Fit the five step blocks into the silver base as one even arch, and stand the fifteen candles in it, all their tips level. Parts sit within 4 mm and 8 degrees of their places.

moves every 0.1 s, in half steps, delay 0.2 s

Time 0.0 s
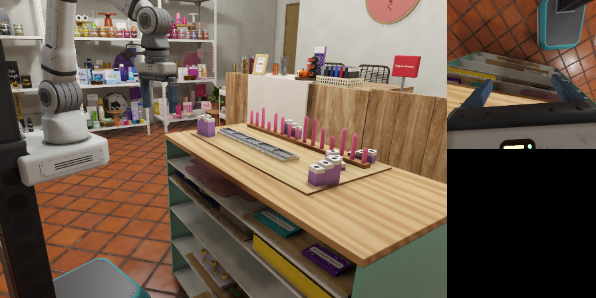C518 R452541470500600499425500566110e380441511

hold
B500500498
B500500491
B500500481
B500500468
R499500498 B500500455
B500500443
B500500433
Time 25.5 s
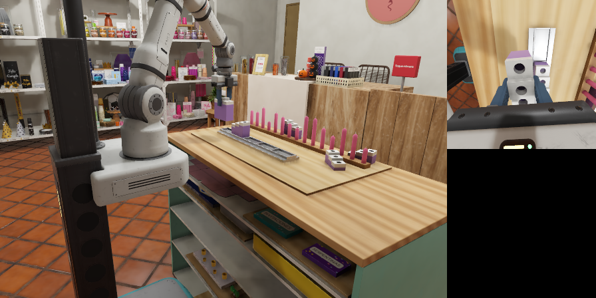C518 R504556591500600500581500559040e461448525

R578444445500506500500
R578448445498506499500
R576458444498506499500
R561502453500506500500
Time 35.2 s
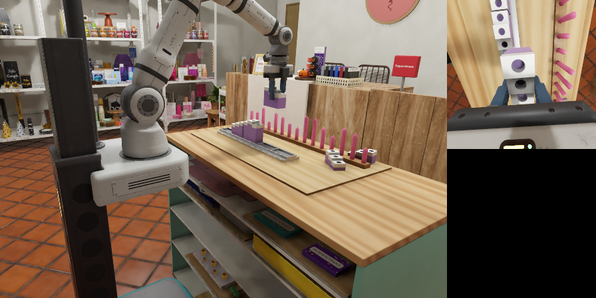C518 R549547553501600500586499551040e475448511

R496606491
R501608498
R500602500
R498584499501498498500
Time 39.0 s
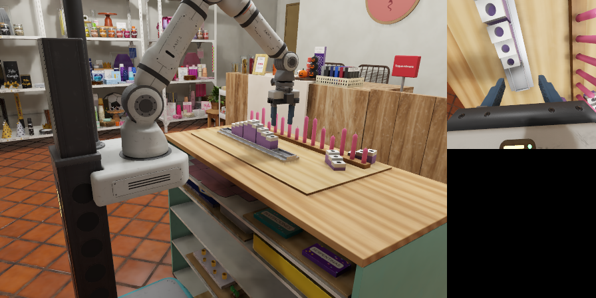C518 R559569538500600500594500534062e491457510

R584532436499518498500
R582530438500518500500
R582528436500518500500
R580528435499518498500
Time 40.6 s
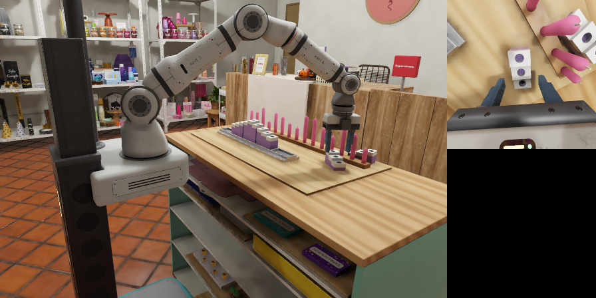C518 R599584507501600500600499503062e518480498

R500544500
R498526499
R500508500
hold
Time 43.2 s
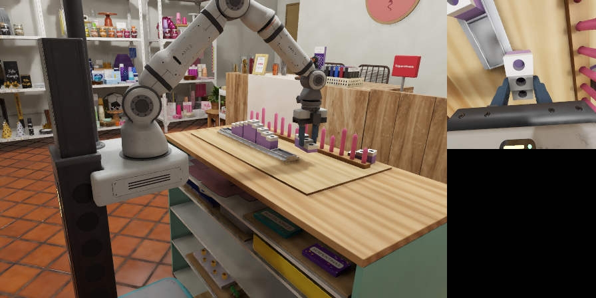C518 R573581520501600499595499532040e504465504

R442522530502478501500
R466528518500488500500
R486522506500494500500
hold
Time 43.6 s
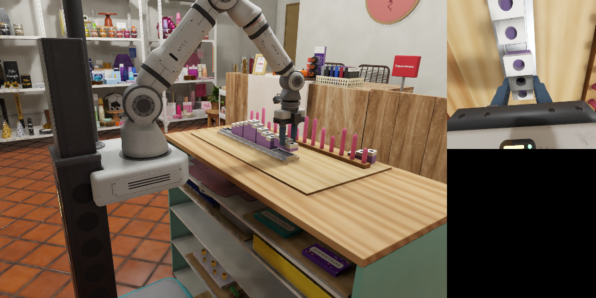C518 R558584528501600499587500550040e496459508

R498500499
hold
hold
R499502504
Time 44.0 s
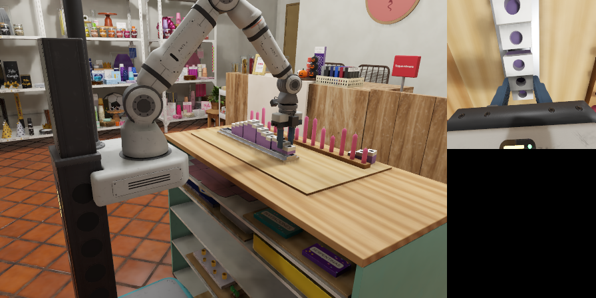C518 R557586528501600499586500552040e496460509

R496506505
R497508503
R499510502
R500510500
R500510500
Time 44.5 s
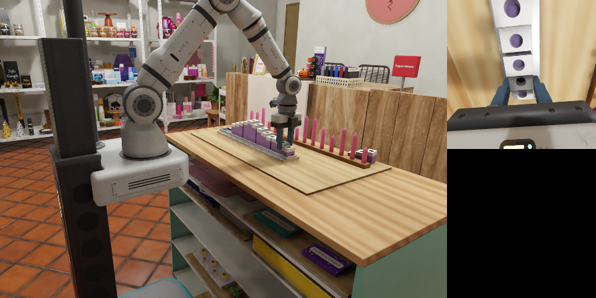C518 R556587529501600499586500552040e497460509

R500514500
R500516500
R498514501
hold
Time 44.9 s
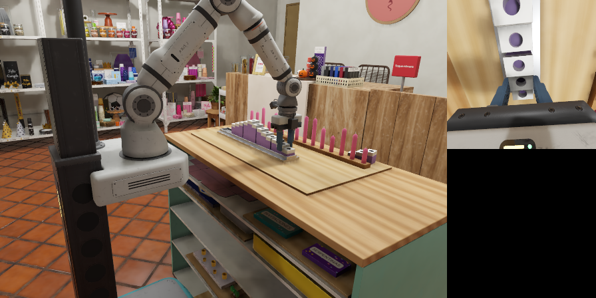C518 R557589529500600500586500552040e498461510

R499500502500500500500
hold
hold
R498500501
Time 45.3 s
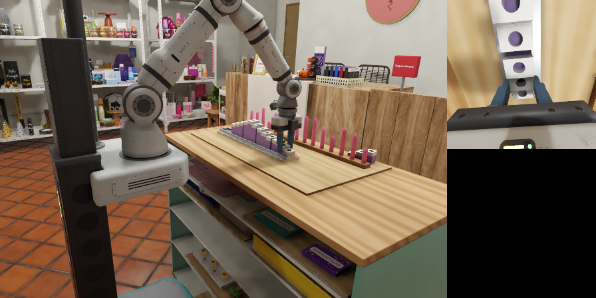C518 R557590529500600499586500552040e498462510

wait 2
R498496501498500499500
R500492500496500499500
R502488501495500496500
R502488501491500493500
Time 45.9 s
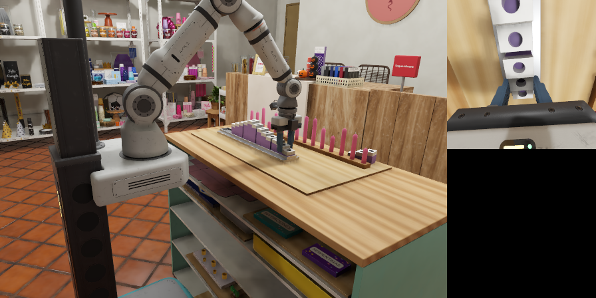C518 R557589529501600499586500552040e498461510

R500490500490500493500
R499492502491500495500
R500496500495500496500
R500498500
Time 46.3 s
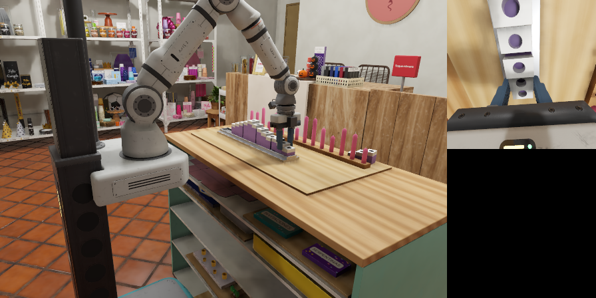C518 R557587529505600493586500552040e496460511

hold
hold
hold
hold
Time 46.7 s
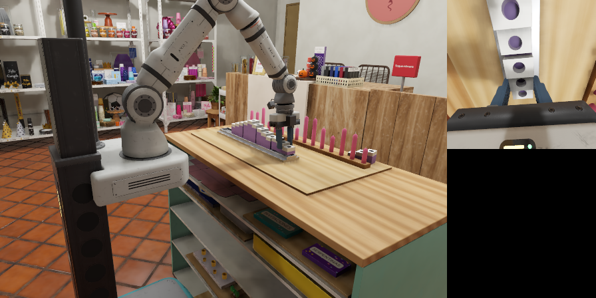C518 R557587529506599491586500552040e495460512

hold
R499500498
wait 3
R500500500
R500502500
R500506500
R500508500
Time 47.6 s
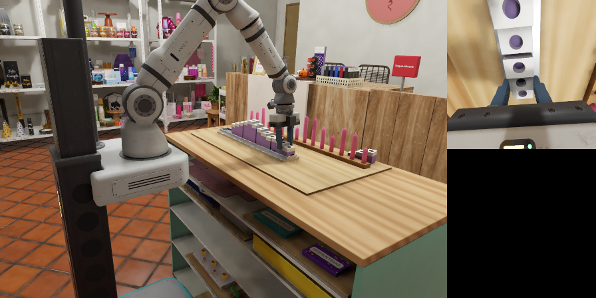C518 R557587529506599491586500552040e495460512

R500510500
R500510500
R498510499
R498508499
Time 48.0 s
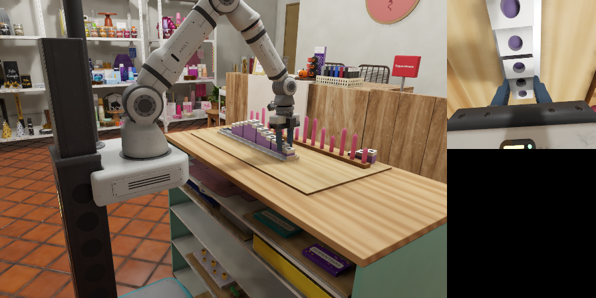C518 R557589529506599491586500552040e497461512

R500506500
R500504500
hold
hold
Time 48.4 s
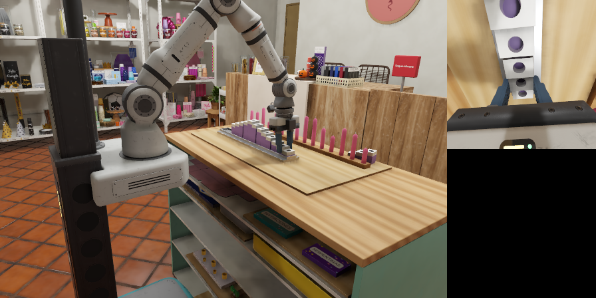C518 R557590529506599491586500552040e497462512

R500500500
hold
hold
hold
R500500500500500500516
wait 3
R500492500
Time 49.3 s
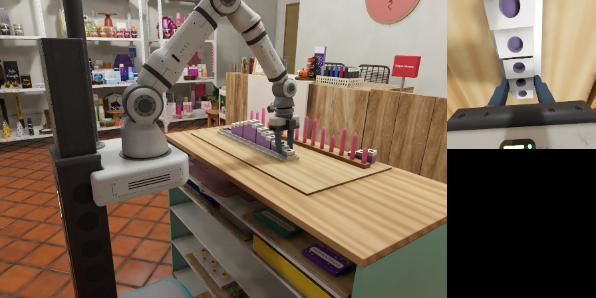C518 R557590529506599491586500552050e497462512

R500476500503500503500
R499454502505496504500
R505430505505488504500
R510414509505478505500
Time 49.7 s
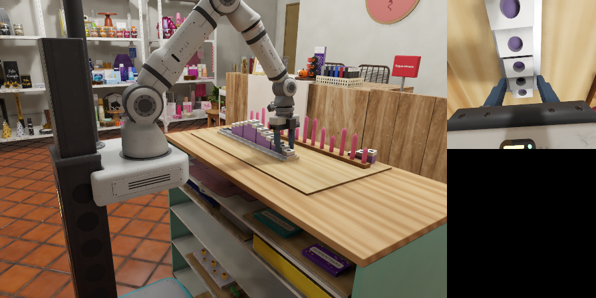C518 R557589529505600492585500552056e496461512

R516408511505472505500
R516412511507470506500
R514424510507474504500
R510442509505480504500
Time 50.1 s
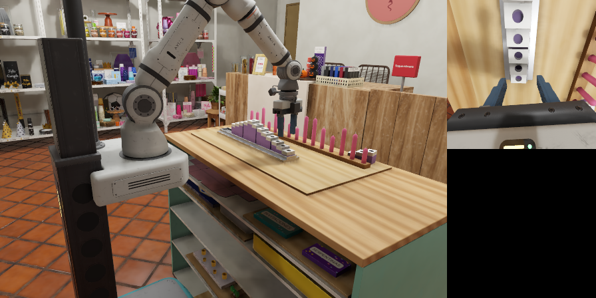C518 R559573530502600496578501563056e490455508

R505470504
hold
hold
hold
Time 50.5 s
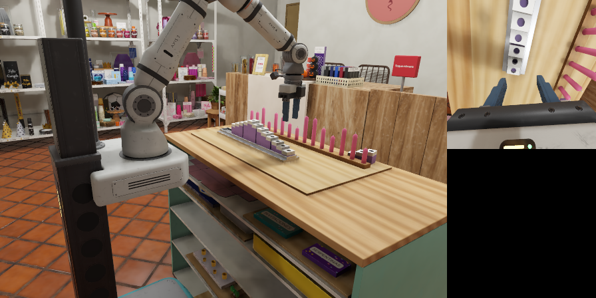C518 R561560532500600500568500573056e486453506

B497500506
B491500520
R498500501 B484499539
B477500558
R499500504 B471500575
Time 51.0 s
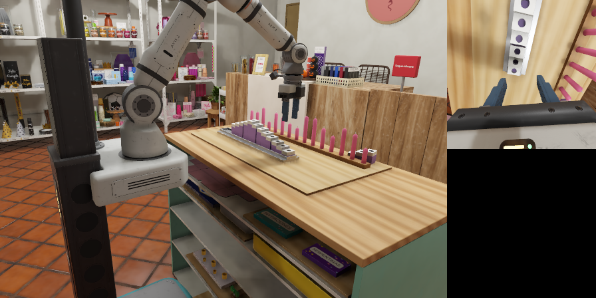C518 R560561533500600499567500574056e485453506

B467500590
R496498499500498500500 B466500600
R498500501 B468501605
B471501606
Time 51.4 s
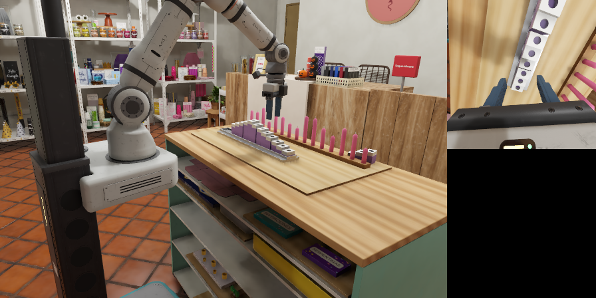C518 R541561543500600500556500583056e470453506

B477502602
B483502588
R502500501 B489502567
B495503541
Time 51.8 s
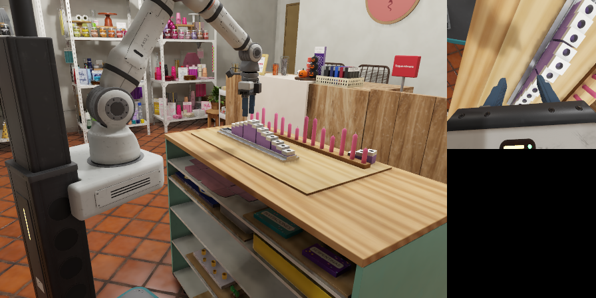C518 R518561556500600499540500592056e456453507

R504500499 B496503515
R505502497500502500500 B490503488
B482503465
R500496492 B477503445
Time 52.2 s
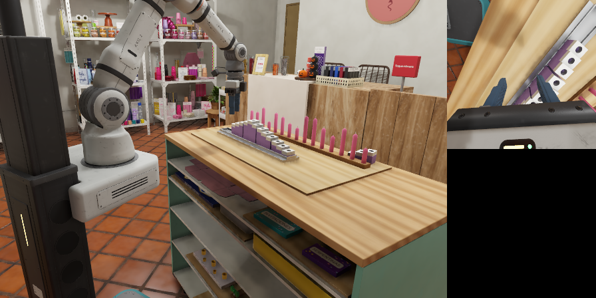C518 R511561561500600499534501594056e452453507

B473502431
R504502499 B471502417
B469501411
R498498499 B470498411
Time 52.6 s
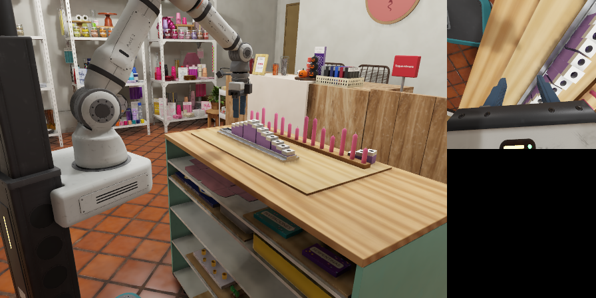C518 R517561538500600499547500588056e451453492

B473497408
R502502499 B477497409
B482497418
B489495432
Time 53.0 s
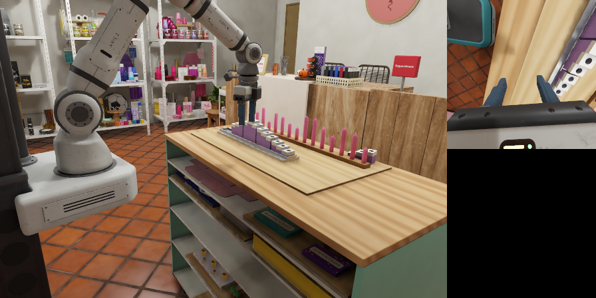C518 R520561512500600500560500580056e449453479

R504502501 B494496451
R499500504 B500496464
B506495467
B511495460
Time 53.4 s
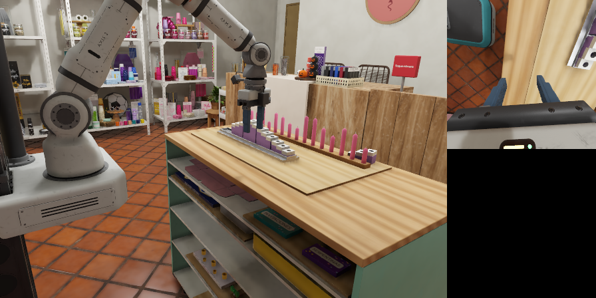C518 R523561491500600500570500572056e448453467

B516494449
B522493438
B527492428
B529492422
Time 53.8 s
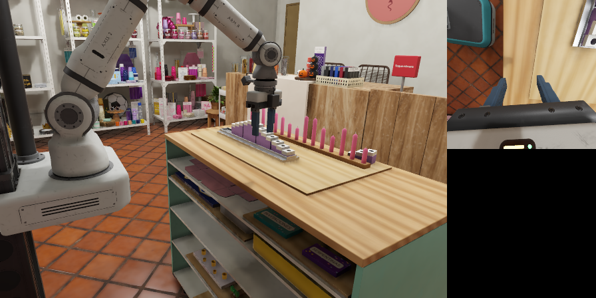C518 R530561480500600499576500564056e454453463

R500500500 B530491419
R498498499 B531488421
B530486426
B526486430
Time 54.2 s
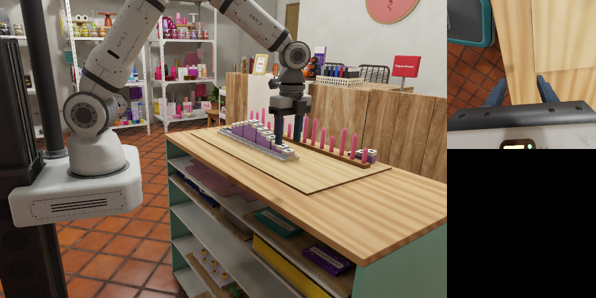C518 R547560452500600499589500545056e470453452

B523483443
B519480463
B514479479
R499498504 B509478495
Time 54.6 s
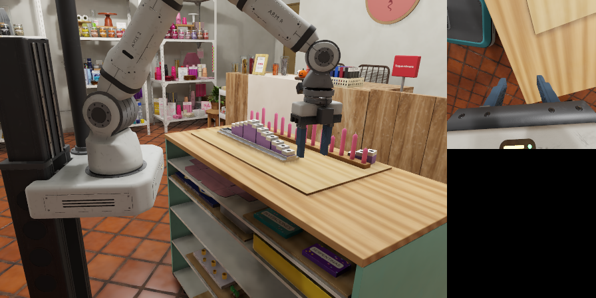C518 R554561427500600499596500527056e478453443

B507477512
B510476525
R499500502 B515477543
B520478567
